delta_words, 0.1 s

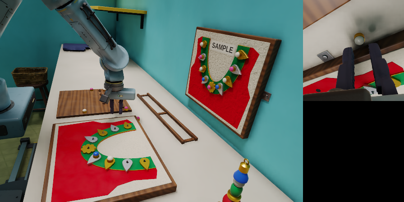R -114 344 653, 0 100 0, 100 0 8, 20. Base. Camera 385, 3 41 91, 100 -8 0

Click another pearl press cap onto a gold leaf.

R down 14 tipaway 0 B500500500
